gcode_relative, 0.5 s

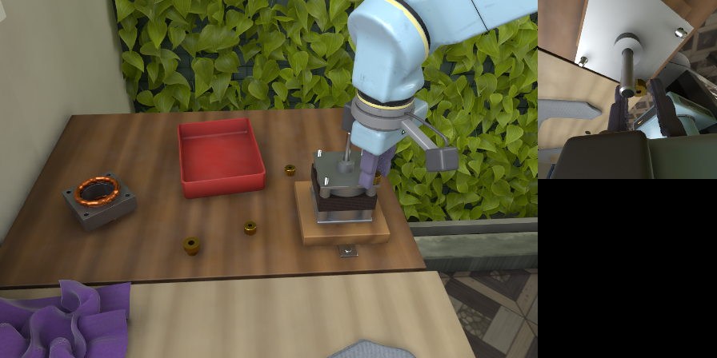R 461 -220 106, 0 0 -100, -75 -66 0, 26. Camera 618 214 463, -5 -77 -63, -100 6 1

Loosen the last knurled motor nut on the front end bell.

G91 G1 X0.7 Y-13.0 Z0.5 A0.1 B0.4 C-63.2 S25.6
